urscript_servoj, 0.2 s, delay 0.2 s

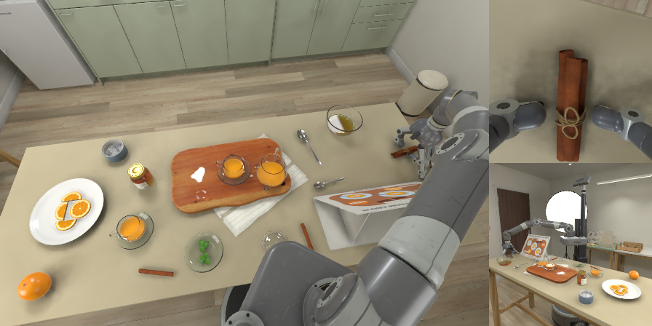R joints 17 75 12 43 -34 75 104, 793 -165 7, 0 0 -100, -68 -73 0, 42, tips 0 -35 158, 30 121 161, 0 30 160, -30 125 156. Torso joints 895. Base. Head 28 60. Camera 0 188 827, 45 24 -86, 47 -88 0
servoj([0.3020, 1.3030, 0.2177, 0.7486, -0.5978, 1.3049, 1.8147])
rq_move(185)
set_thumb([0.000, -0.035, 0.158])
set_index([0.030, 0.121, 0.161])
set_middle([0.000, 0.030, 0.160])
set_ring([-0.030, 0.125, 0.156])
set_torso([0.895])
set_base([0.000, 0.000, 0.0000])
set_head([0.4863, 1.0408])

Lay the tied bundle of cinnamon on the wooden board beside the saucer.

servoj([0.3018, 1.3022, 0.2174, 0.7494, -0.5979, 1.3043, 1.8154])
rq_move(206)
set_thumb([0.000, -0.028, 0.158])
set_index([0.030, 0.125, 0.156])
set_middle([0.000, 0.024, 0.160])
set_ring([-0.030, 0.124, 0.156])
set_base([0.000, 0.000, -0.0003])
set_head([0.4834, 1.0398])
